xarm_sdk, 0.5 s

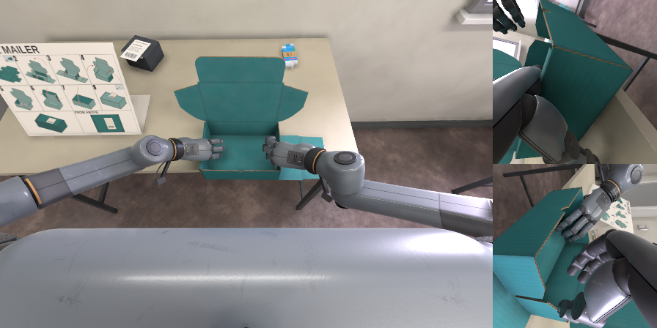R 416 -104 920, 72 2 -70, 2 100 5, 35, tips 17 21 123, 26 72 125, 6 72 125, -15 72 121. L 459 139 826, 53 -4 -85, 0 100 -5, 78, tips 17 1 124, 28 -94 125, 6 -94 125, -17 -94 121. Base. Head 0 65. Camera 109 -1 1484, 42 0 -91, 0 -100 0
right.set_servo_cartesian([416.1, -103.5, 919.9, 175.8, 45.6, 175.6])
right.set_gripper_position(308)
right.move_thumb(17.3, 20.8, 123.2)
right.move_index(25.8, 72.2, 125.1)
right.move_middle(5.6, 72.1, 124.6)
right.move_ring(-14.9, 72.4, 121.2)
left.set_servo_cartesian([459.0, 138.8, 826.5, -176.6, 31.9, -178.3])
left.set_gripper_position(691)
left.move_thumb(16.5, 0.8, 123.8)
left.move_index(27.8, -93.5, 124.9)
left.move_middle(5.6, -93.9, 124.5)
left.move_ring(-16.8, -94.2, 121.3)
base.move(0.0, 0.0, 0.0)
head.move(0.0, 65.4)

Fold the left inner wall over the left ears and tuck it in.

right.set_servo_cartesian([389.7, -132.4, 911.8, 159.0, 31.8, 159.4])
right.set_gripper_position(814)
right.move_thumb(16.7, -9.5, 122.9)
right.move_index(29.1, 103.0, 124.2)
right.move_middle(5.6, 103.6, 124.8)
right.move_ring(-17.0, 100.7, 121.4)
left.set_servo_cartesian([457.0, 136.9, 824.2, -179.1, 25.4, -179.6])
left.set_gripper_position(692)
left.move_thumb(16.7, 0.7, 123.8)
left.move_index(28.3, -93.7, 124.9)
left.move_middle(5.6, -94.1, 124.5)
left.move_ring(-16.4, -94.4, 121.3)
